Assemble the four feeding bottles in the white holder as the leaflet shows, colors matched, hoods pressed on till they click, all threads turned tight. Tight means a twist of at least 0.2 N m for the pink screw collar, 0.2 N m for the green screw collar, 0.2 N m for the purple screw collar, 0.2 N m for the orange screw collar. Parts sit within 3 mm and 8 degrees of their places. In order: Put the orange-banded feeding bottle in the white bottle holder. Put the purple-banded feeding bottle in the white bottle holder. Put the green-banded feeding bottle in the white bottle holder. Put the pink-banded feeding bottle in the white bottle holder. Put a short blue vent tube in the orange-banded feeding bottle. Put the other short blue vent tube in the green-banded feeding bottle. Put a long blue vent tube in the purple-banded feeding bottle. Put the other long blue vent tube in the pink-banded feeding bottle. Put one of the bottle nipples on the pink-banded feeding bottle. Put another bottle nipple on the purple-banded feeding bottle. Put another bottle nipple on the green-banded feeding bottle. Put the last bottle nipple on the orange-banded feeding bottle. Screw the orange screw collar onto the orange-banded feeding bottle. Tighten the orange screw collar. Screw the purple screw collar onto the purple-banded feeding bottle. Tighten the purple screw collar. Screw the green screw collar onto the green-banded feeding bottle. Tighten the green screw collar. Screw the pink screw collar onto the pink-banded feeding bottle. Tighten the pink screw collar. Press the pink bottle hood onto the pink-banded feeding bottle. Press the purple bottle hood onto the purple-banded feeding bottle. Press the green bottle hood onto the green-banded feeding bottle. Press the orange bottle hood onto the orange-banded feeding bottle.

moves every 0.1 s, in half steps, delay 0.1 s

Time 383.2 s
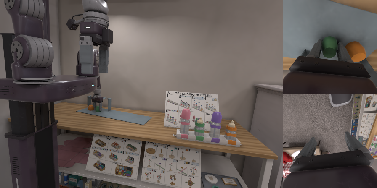C511 R468512364501600500519500598094e412421387 L403615610502600506407500537051e409507559

L501450497500500500490
L506422494502500499490
L515410486
L532408472
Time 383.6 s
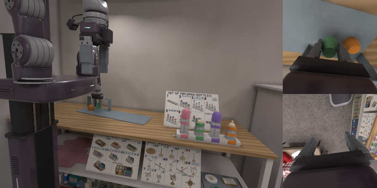C511 R468512364501600500519500598094e412421387 L404604609503600507407500537051e409497559

L551416458
L567426445496500500500
L575434438
L580442435
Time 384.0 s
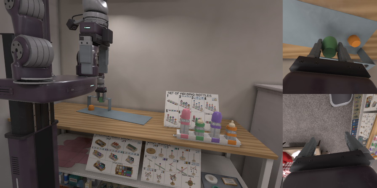C511 R468512364501600500519500598094e412421387 L413589602502600507407499537051e415477555

L582448431
L584452430
L584456430496500498500
L585460429
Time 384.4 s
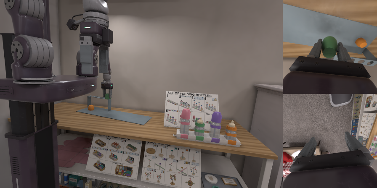C511 R468512364501600500519500598094e412421387 L432577587502600506407499537051e426462547

L587462428
L587464428
L585466429
L586468426496500498500
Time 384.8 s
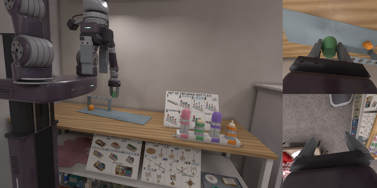C511 R468512364501600500519500598094e412421387 L451569573502600506407500537051e437453538

L587470428
L587472428
L586474426
L588474425497500499500
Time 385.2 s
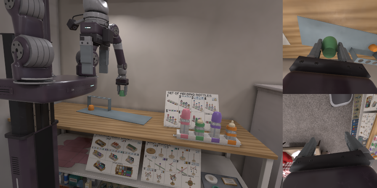C511 R468512364501600500519500598094e412421387 L469564559502600505407500537051e447447528

L589474427
L589478427
L588480430500500500500
L587480428
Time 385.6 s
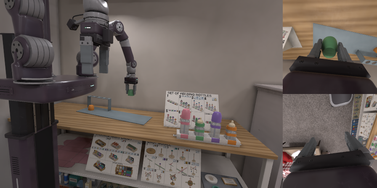C511 R468512364501600500519500598094e412421387 L488559545502600505407500537051e456444517

L589482427
L589484427
L589486427
L589488427
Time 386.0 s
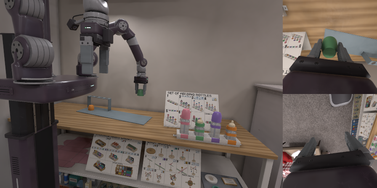C511 R468512364501600500519500598094e412421387 L506556530501600505407499537051e465444508

L589490427
L590492426
L590494426501500497500
L589500427
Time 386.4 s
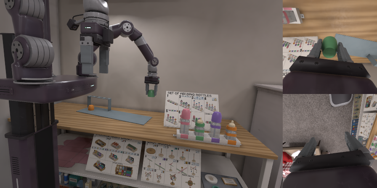C511 R468512364501600500519500598094e412421387 L523554517501600505407499537051e475448500

L589504427
L584514430
L578524436
L560532450501502497500
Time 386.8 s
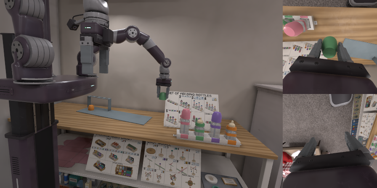C511 R468512364501600500519500598094e412421387 L542555503501600506407499537051e485457492

L536536467
L516528485
L505512492
hold
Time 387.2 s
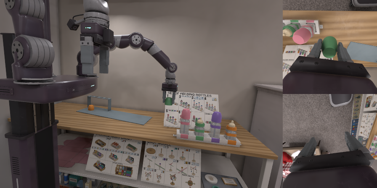C511 R468512364501600500519500598094e412421387 L551563496502600506407499537051e492467489

L497498499
hold
hold
hold
L497498502
